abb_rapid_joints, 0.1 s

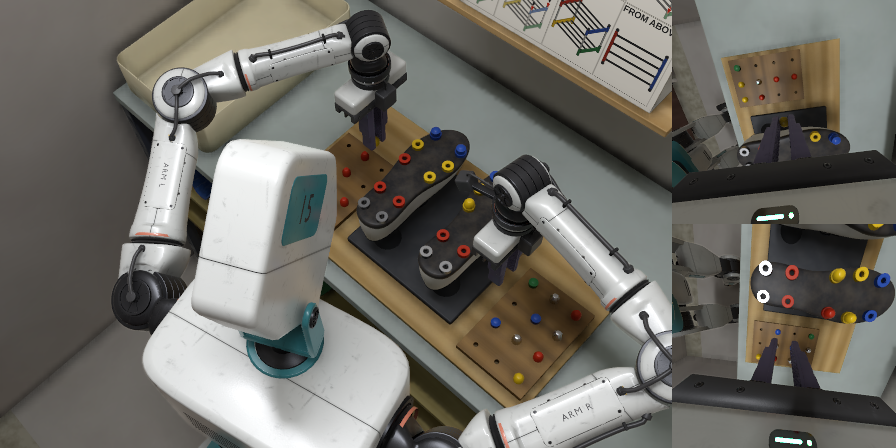R joints 115 43 -96 109 111 -95 -10, 409 -172 192, 1 0 -100, 97 -24 1, 25. L joints 113 24 -102 71 111 -95 -58, 540 147 199, -1 0 -100, 97 -24 -1, 15. Torso joints 292. Base. Camera -190 -328 1344, 40 33 -85, 52 -85 -8
T_ROB_R: MoveAbsJ [115.3,42.9,-95.8,108.9,110.8,-94.6,-10.0], vmax, fine, tool0;
T_ROB_R: g_MoveTo 24.8;
T_ROB_L: MoveAbsJ [113.1,23.6,-102.4,70.9,111.1,-94.6,-57.8], vmax, fine, tool0;
T_ROB_L: g_MoveTo 15.4;
Set_torso [292.3];
Set_base [0.0,0.0,0.0];

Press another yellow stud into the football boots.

T_ROB_R: MoveAbsJ [112.3,46.2,-97.9,114.7,107.3,-91.1,-8.4], vmax, fine, tool0;
T_ROB_L: MoveAbsJ [113.6,15.3,-101.2,62.2,112.3,-96.8,-57.7], vmax, fine, tool0;
T_ROB_L: g_MoveTo 0.0;
